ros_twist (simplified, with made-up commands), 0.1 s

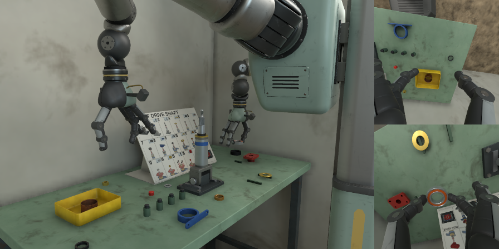R 363 -413 145, 1 -1 -100, 43 90 0, 39, tips 0 -28 145, 23 78 145, 0 29 146, -23 79 145. L 414 279 265, -1 0 -100, 9 100 -1, 74, tips 0 47 145, 23 -103 129, 0 -45 147, -23 -100 132. Base. Camera -104 810 423, 51 -85 -16, -86 -51 0

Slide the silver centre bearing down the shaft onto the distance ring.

right_twist: {linear: {x: 0.019, y: 0.108, z: 0.169}, angular: {x: 0.01, y: -0.04, z: 0.09}}
right_gripper: {position: 0.025}
right_thumb: {thumb_x: 0.000, thumb_y: 0.000, thumb_z: 0.000}
right_index: {index_x: 0.000, index_y: 0.000, index_z: 0.000}
right_middle: {middle_x: 0.000, middle_y: 0.000, middle_z: 0.000}
right_ring: {ring_x: 0.000, ring_y: 0.000, ring_z: 0.000}
left_twist: {linear: {x: 0.000, y: 0.000, z: 0.000}, angular: {x: 0.00, y: 0.00, z: 0.00}}
left_gripper: {position: 0.075}
left_thumb: {thumb_x: 0.000, thumb_y: 0.000, thumb_z: 0.000}
left_index: {index_x: 0.000, index_y: 0.000, index_z: 0.000}
left_middle: {middle_x: 0.000, middle_y: 0.000, middle_z: 0.000}
left_ring: {ring_x: 0.000, ring_y: 0.000, ring_z: 0.000}
cmd_vel: {linear: {x: 0.000, y: 0.000}, angular: {z: 0.00}}
